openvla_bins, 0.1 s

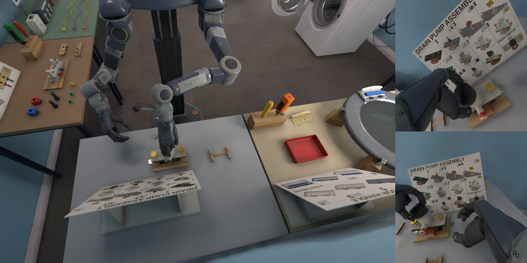R -319 8 809, 70 46 55, -18 85 -49, 35, tips 14 22 124, 24 71 125, 6 72 125, -10 40 66, -21 39 59. L -138 61 782, -4 50 86, -15 -86 49, 64, tips 15 -7 124, 23 -86 125, 6 -86 125, -10 -40 66, -21 -39 60. Base. Camera 863, 3 -50 -86

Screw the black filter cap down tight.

128 128 128 128 128 128 94 128 128 128 128 128 128 128 128 128 128 128 128 128 128 128 128 128 128 130 108 93 172 128 128 128 128 128 128 128 128 128 128 128 128 128 128 128 128 128 128
